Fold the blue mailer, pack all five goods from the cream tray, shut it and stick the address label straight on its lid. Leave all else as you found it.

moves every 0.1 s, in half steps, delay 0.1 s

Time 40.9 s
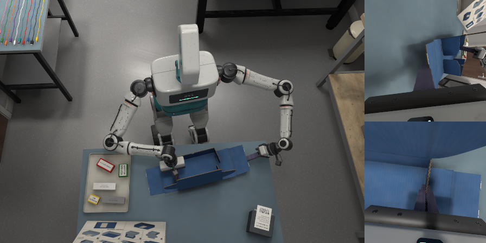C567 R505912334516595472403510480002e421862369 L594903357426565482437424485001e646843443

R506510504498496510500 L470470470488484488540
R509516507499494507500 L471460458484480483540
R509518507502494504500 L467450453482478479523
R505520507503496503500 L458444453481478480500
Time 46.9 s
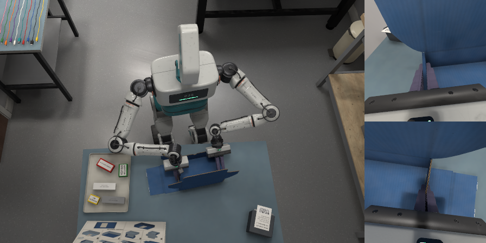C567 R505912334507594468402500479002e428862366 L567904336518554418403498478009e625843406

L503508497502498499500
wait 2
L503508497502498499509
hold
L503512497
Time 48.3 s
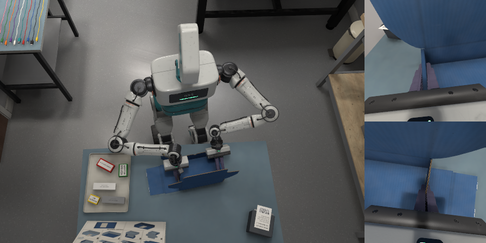C567 R505912334507594468402500479002e428861366 L567908336518557420402500478010e624844405

hold
hold
hold
hold
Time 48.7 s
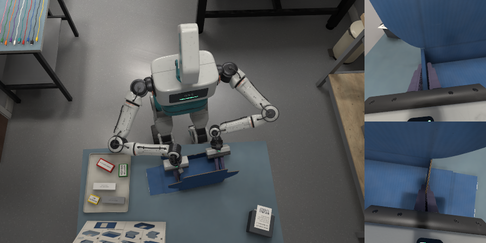C567 R505912334507594468402500479002e428862366 L567908336518557420402499478024e624844405

hold
L507518495492498491518
L511518495493498483500
L514518498496498476500e470508476
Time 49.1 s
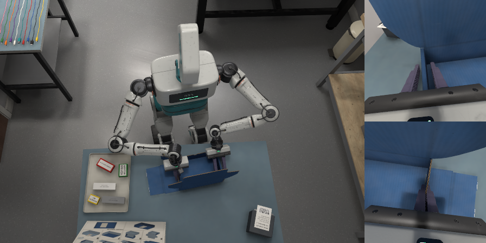C567 R505912334507594468402500479002e428862366 L567908336518558420402500479042e624844405

L519516498497498468500
L516516497496498471500
L512516497495496483500
hold
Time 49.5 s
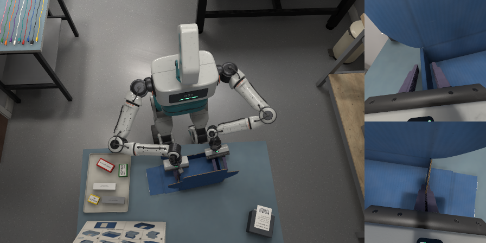C567 R505912334507594468402500479002e428862366 L569908336526557422404517480042e620842402

hold
R500520504504496500518 L505500496
R499514507 L505488496
R493476520507496501500 L504488494
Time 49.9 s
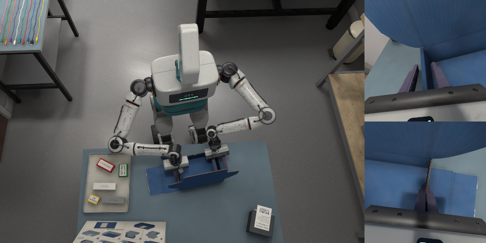C567 R505912334507594468402500479002e428862366 L569908337527557423404518479042e620842401

R490432533510498502500 L503498497
R489400535507498501500e495436483 L502514499
R491402539509498501480e490418482 L503524501
R488432549515498494500e477444497 L503526501
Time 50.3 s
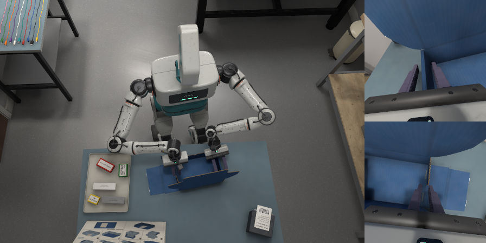C567 R504899340506596472403500478020e427855364 L570907336529554421404519478042e619843401

R488464564525496487500e463482511 L503522501497500499500
R487482571530496483500 L499516498493500509500
R488492575533496480500 L495510498489500520470
R488502575532496478500 L494506496487498521500e517510514
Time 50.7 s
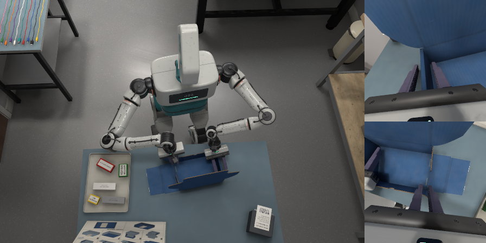C567 R501889353515598487404512476006e420848365 L569908336526557422404515478042e620843402

R489514570529496477500 L494504496488498518460
R488546553519498474500 L498504496489500511470
R487574536511500474500 L502508499
R484584518507500480500
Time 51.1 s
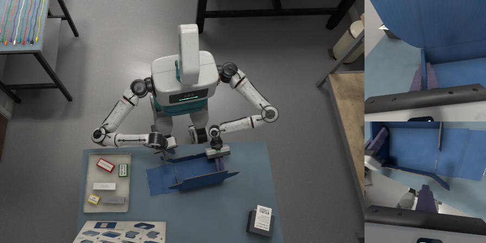C567 R499891366531595506408531478000e406854376 L567907336519557420403500477009e624844405

R480580500503500488500
R468552481
R455522467 L504508498
R459506459
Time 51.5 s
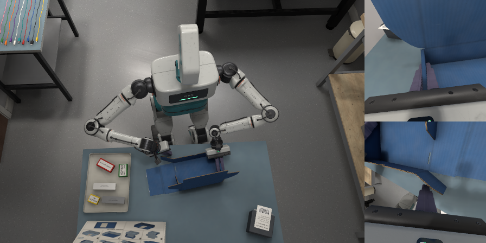C567 R493909368543590510413544480000e395857388 L567907336518557420402500478009e624844405

R470500456
R484500457
R493500459
R501500461
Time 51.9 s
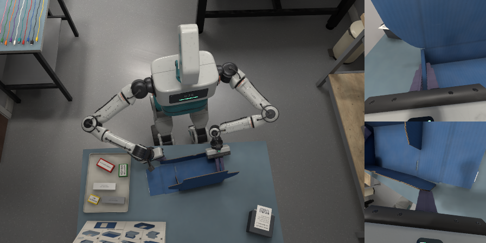C567 R487909359543590510413544480000e393855390 L567907336518557420403500478009e624844405

R508498462
R519496457
R532494452500500500500
R552488454
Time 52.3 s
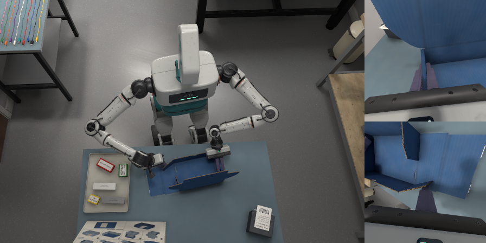C567 R488909350543590510412544480000e398857385 L568907336519557420403500477009e624844405

R570486466e560506448
R580490490
R581496516
R569502544
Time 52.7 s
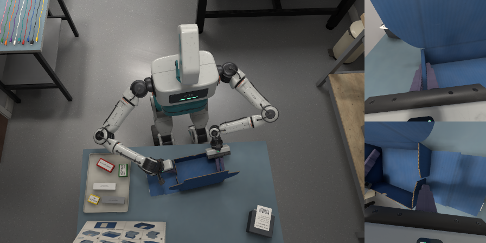C567 R500906343542590511412544479000e411860374 L568907336519557420403500477009e624844405

R554508560
R529508542
R506504508
R482508473
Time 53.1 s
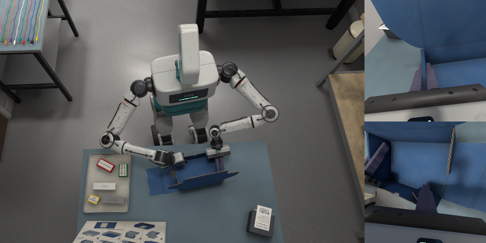C567 R514907353542590510412543479000e416863372 L567907335518557420402500478009e624844405

R462514447
R443514448
R432508464
R426500484499500498500
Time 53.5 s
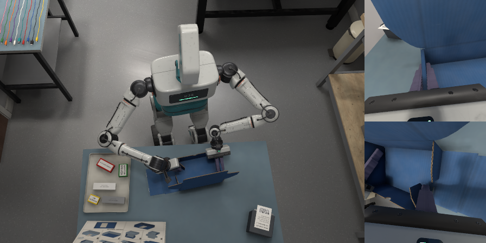C567 R506909345543590510413544480000e413862374 L567907335518557420402500478009e624844405

R425490497502500495500
R433474492504500483500
R441462475506500473500
R438460466507500471500
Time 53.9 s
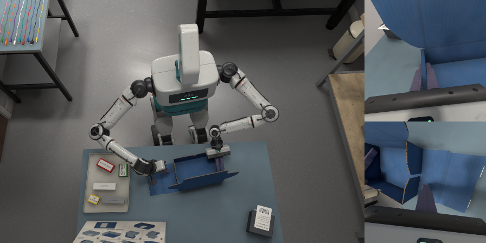C567 R490907342549587511416550480000e401859383 L567907335518557420402500478009e624844405

R432462464508500473500
R425468462507500475500
R421472458504500479500
R418472457505500481500e496492502
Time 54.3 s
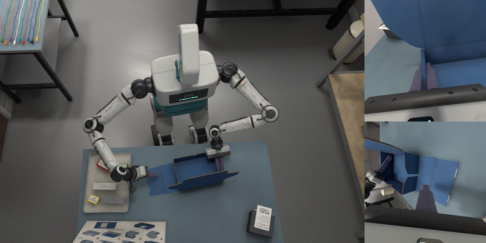C567 R475898334566574515428568483000e394856389 L567907335518557420402500478009e624844405

R425474462506500482500e503492492
R454484478502500490500
R486496493
hold
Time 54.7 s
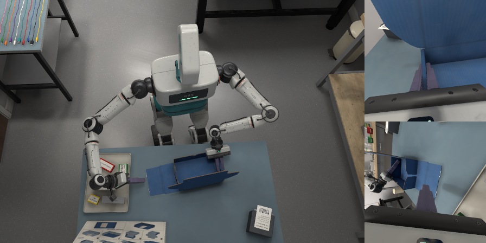C567 R460893327575564517437577486000e394855388 L567907335518557420402500478009e624844405

hold
R502502499
hold
hold
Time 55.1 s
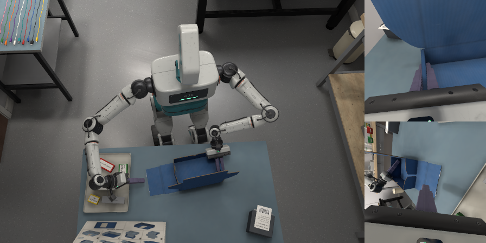C567 R460893327575564517437576485000e394855388 L567907335518557420402500478009e624844405

R501502497
hold
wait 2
L504508498493498503500
R500504500 L506508499491498510500
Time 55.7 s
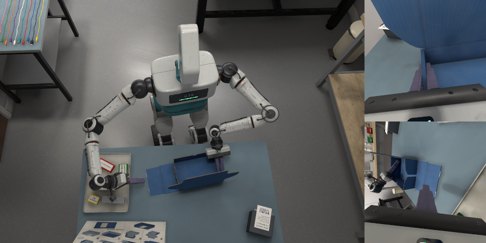C567 R460893326574564517437576485000e394855388 L567907336518557420402500478009e624844405

R504516498 L506506499491498515500
R506528498 L506506499489498515500
R507534497 L504506500490498513500
R509534496 L504508498491498508500
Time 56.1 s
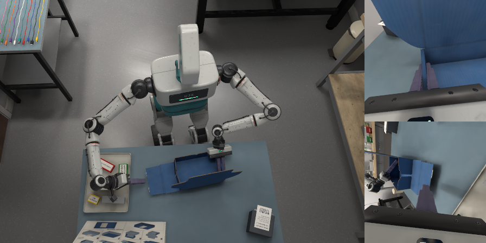C567 R461896326574564517437576485000e395856388 L568907336513556418403489478009e628845409

R520530502 L502508499493500505500
R534528507
R541524509
R543520510
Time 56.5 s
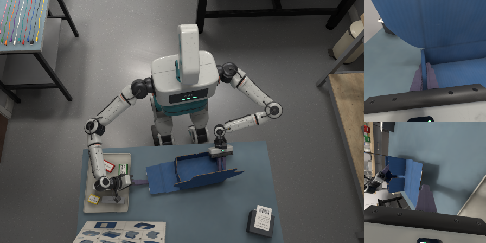C567 R465903327574564517437576485000e396859388 L568907336510556418404484478009e630845411

R541504509 L502508499494498496500
R537484506500500500514 L501508497496498491500
R539474501496504502500 L499508498496500486500
R546474496491508504540 L499508498496500486500
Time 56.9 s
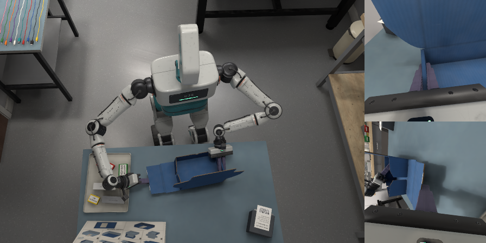C567 R474904329574565517437576485000e397860387 L568907336512556418403488477009e629845410

R543468484485516506540 L497508497495502489500e481502482
R548458475477520508540 L488508497495502493500
R550450470473522509528e488474503 L488508497494506496500
R558444473475522508500 L493508499494506496500
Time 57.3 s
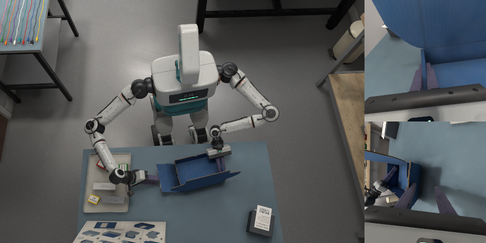C567 R482896326572570503432571484068e395858388 L569907336520557420403499475009e624844405

R568454482476520506500
R576470489479518502500
R575496496484514498500
R570520501488512497495
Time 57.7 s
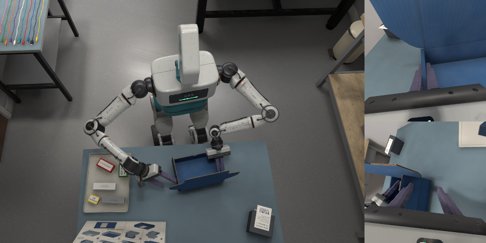C567 R497887322566572479425564483075e397855384 L568907335518557420403499477009e624844405

R557534502488512497500
R546536502487510499488
R529532503484510509500
R515526500482510519493
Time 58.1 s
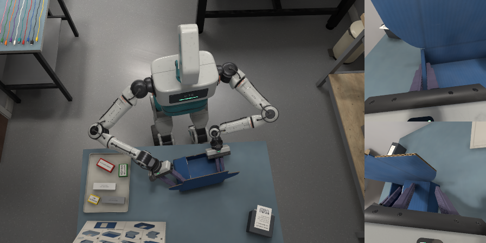C567 R510892322565568466425563482063e402860382 L568907335519557420403500477009e624844405

R507520497481508526500
R502522495480508530495
R500522496478508531500
R498522496478506529496
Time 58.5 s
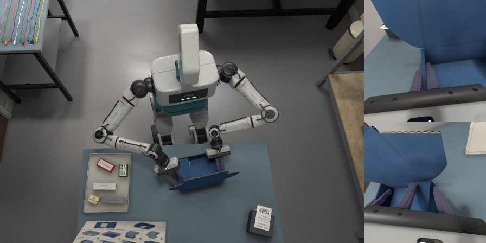C567 R512896322550571451414546480052e408863378 L568907336519556420403500476009e624844405

R497522497477506527500 L499508498495502498500
R499522498475504528495
R497522497474504526500e535514485
R497526499473504524496e533516490
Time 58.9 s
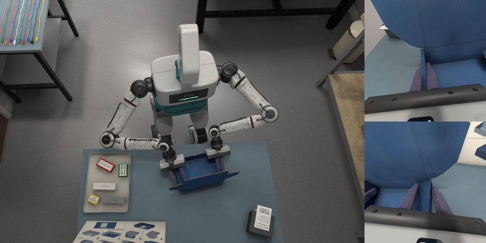C567 R512899322534569437406526478044e416866374 L568907335519556420403500476009e624844405

R495528498471504523500
R496530500472502521490
R490526498484500513500
R492520497497498503490
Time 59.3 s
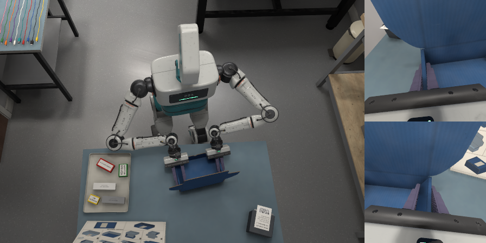C567 R511902321520557420403504478033e423871373 L568907336520556420403500476009e624844405

R487518495503500501500
R489518494503502503490 L497508499
R489520494503502503490
R491520495504502505490
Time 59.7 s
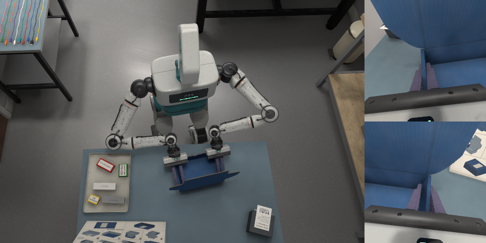C567 R510903321521553418403501476023e421871374 L568907335519556420403500476009e624844405

R491520495505502507490
R491520495505502507490
R491520495505502507490
hold
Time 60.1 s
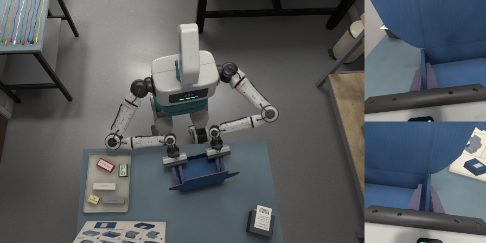C567 R510903321522552418403503476021e420871374 L568907335520556420403500476009e624844405

hold
hold
R491520495505502507510
hold
